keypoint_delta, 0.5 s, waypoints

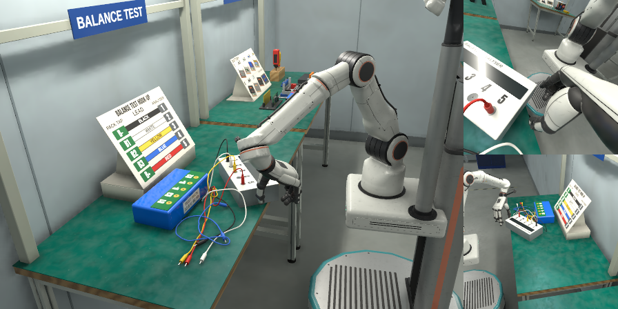R 109 712 1189, -16 96 23, 89 4 45, 78, tips 21 22 177, 30 141 179, 6 102 178, -17 99 172, -38 124 156. Base. Camera 756, -2 42 91, 100 5 0

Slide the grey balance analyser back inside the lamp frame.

R500500500508501504491500496t500506500i500505498m500490500r500492500l499505498
